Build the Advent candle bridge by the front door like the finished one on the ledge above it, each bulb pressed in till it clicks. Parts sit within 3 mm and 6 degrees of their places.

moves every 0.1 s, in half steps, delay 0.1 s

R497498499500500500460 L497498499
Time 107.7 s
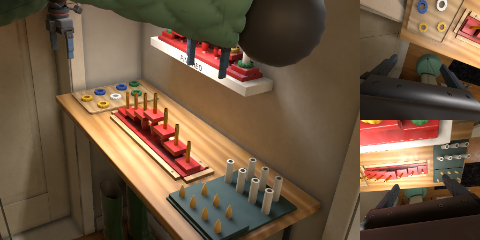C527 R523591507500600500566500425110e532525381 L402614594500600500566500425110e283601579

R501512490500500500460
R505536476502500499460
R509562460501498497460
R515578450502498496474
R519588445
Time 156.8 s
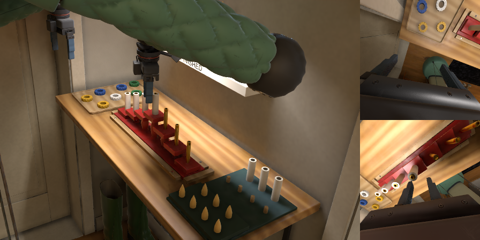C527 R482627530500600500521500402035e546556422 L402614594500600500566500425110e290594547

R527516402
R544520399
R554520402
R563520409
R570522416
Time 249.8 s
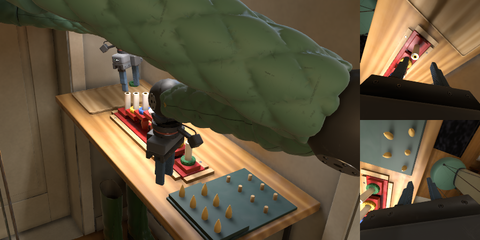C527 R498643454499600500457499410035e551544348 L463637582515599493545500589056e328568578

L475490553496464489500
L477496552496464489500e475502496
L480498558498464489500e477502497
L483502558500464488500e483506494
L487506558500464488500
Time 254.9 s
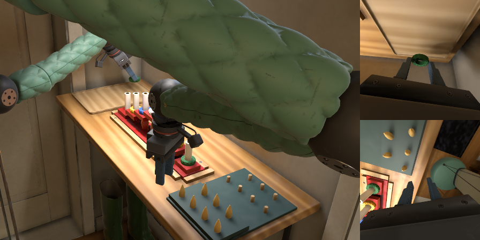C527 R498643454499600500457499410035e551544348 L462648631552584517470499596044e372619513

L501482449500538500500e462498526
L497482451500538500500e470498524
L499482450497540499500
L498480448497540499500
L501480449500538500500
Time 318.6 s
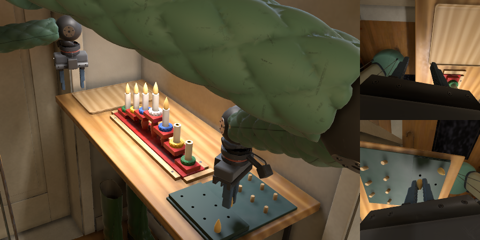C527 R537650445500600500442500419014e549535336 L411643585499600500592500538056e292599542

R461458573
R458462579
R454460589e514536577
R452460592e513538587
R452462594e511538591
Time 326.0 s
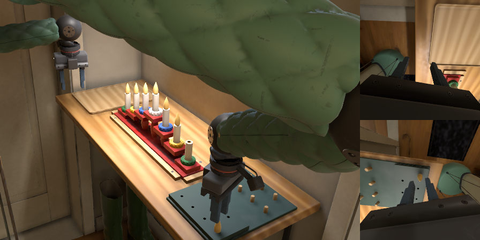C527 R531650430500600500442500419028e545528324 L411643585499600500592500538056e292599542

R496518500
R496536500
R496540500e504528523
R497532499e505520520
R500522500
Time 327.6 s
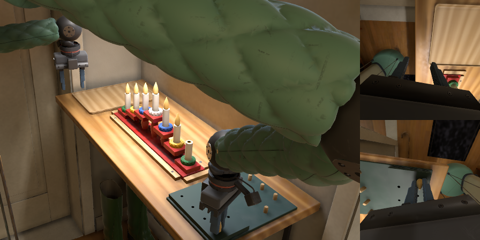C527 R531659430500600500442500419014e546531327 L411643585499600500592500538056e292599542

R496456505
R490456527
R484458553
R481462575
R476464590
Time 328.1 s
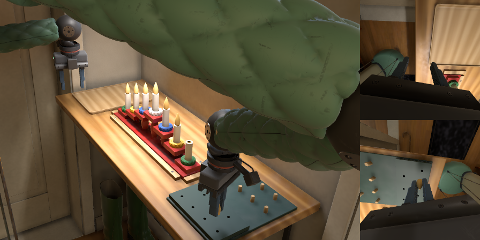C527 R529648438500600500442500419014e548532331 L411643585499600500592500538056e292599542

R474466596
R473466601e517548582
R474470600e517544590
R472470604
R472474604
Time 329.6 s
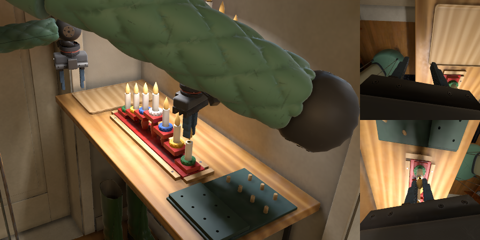C527 R514637498500600500442500419014e551556379 L411643585500600500592500538056e292599542

hold
R497498499
hold
R497500499
R496504498
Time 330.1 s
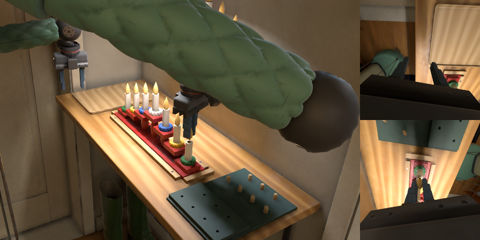C527 R514637498500600500442500419014e551556379 L411643585500600500592500538056e292599542

R496508498
R497510499
R499514498
R499522498
R499524498
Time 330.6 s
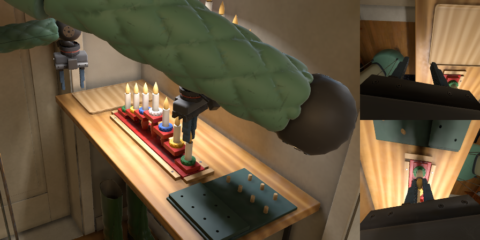C527 R514640498500600500442500419014e550558380 L411643585500600500592500538056e292599542

R499528498
R499532498
R498534497
hold
hold
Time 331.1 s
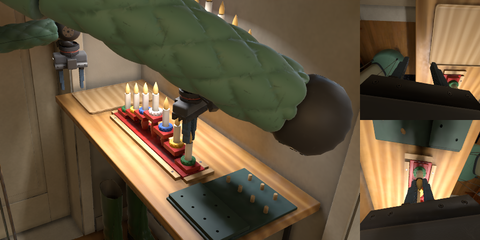C527 R514641498500600500442500419014e550558380 L410643585500600500592500538056e293599542

hold
R498510497
R499498498500500500514
R499496498
hold
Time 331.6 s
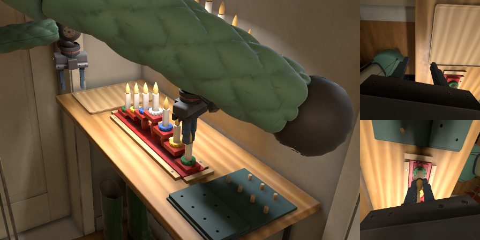C527 R514642498500600500442500419028e550559380 L411643585499600500592500538056e292599543

hold
R495492496
R496480498e506490510
R499466498
R500448500
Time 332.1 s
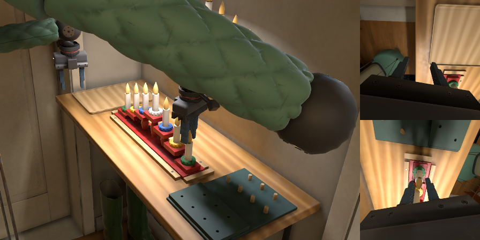C527 R514638498500600500442500419028e551556380 L411643585500600500592500538056e292599542

R502440496
R517442481
R530454460
R535466436
R533474417500500500540
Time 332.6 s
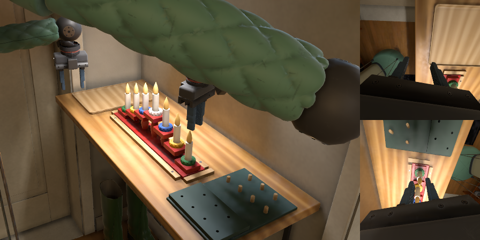C527 R519625490500600500442500419028e554548370 L411643585500600500592500538056e292599542

R530482407500500500540
R525490407500500500540
R519494417498500501535
R514496432
R506498462
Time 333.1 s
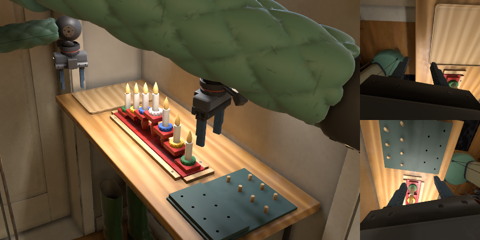C527 R526623468500600500442500419070e553537348 L411643585500600500592500538056e292599542

R499498487
R497498499
hold
hold
hold
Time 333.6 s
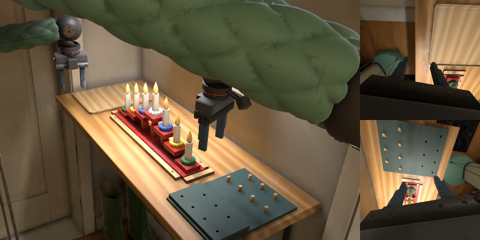C527 R527623466500600500442500419070e553536347 L411643585499600500592500538056e292599543

hold
hold
hold
hold
hold
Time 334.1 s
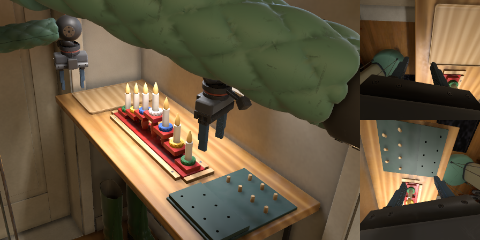C527 R527623466500600500442500419070e553536347 L411643585499600500592500538056e292599543

hold
hold
hold
hold
hold
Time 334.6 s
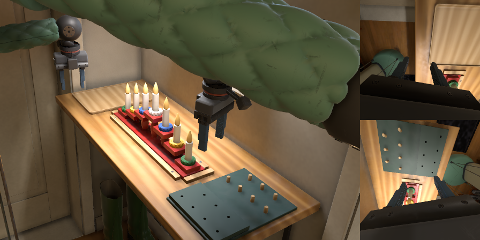C527 R527623466500600500442500419070e553536347 L411643585499600500592500538056e292599543

done
